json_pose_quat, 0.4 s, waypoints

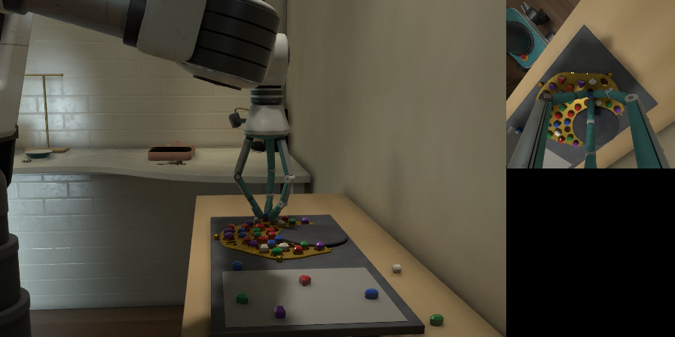R 433 233 44, 0 -1 -100, 93 37 0, 11, tips 0 -12 199, 10 6 200, -11 6 199. Base. Camera 469 -741 301, -6 98 -17, 100 6 0
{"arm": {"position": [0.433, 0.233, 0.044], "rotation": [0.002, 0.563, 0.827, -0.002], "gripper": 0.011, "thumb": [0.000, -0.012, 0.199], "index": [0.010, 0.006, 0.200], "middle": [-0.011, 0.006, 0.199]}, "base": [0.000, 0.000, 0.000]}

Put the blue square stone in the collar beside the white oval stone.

{"arm": {"position": [0.432, 0.233, 0.036], "rotation": [0.001, 0.563, 0.827, -0.001], "gripper": 0.000, "thumb": [0.000, -0.007, 0.197], "index": [0.003, 0.002, 0.197], "middle": [-0.003, 0.003, 0.196]}}
